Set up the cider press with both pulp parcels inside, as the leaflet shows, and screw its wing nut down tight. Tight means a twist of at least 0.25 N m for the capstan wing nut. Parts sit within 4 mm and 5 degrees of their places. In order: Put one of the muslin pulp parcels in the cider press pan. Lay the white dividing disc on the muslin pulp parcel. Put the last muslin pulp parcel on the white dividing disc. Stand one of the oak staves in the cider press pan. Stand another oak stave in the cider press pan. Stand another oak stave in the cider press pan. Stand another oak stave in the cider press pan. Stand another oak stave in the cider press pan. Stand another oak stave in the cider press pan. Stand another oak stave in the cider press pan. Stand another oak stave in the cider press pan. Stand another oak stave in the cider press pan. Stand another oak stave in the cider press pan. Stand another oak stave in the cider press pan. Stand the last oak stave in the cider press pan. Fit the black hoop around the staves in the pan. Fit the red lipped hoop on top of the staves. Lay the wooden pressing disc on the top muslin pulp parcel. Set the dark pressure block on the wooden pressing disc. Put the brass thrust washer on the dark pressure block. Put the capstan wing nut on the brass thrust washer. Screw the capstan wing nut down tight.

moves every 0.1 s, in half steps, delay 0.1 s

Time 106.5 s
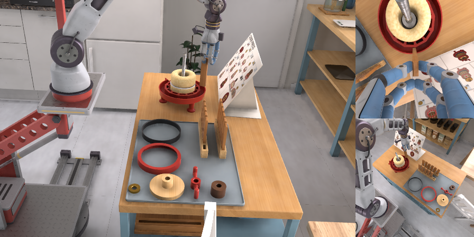C533 R547666622499600500542501591003t518492646i518511647m482504645r482495645e466560600

R454500621500462498500
R430500595500464498500
R410506556500466500500
R410512519502472500500
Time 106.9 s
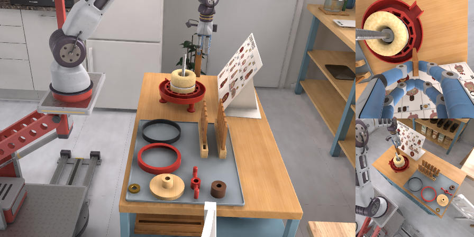C533 R539666646500600499517501599003t518492646i518511647m482504645r482495645e463560611

R428516494502478500500
R454516486502486500500
R478510489
hold
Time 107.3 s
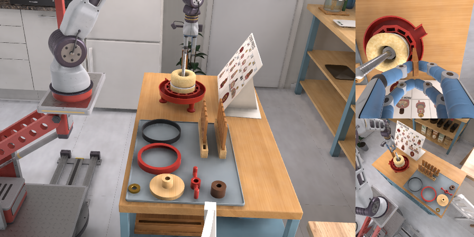C533 R524669647500600500500500600003t518492646i518511647m482504645r482495645e454554610

hold
hold
R503508495
R504516491502500502500
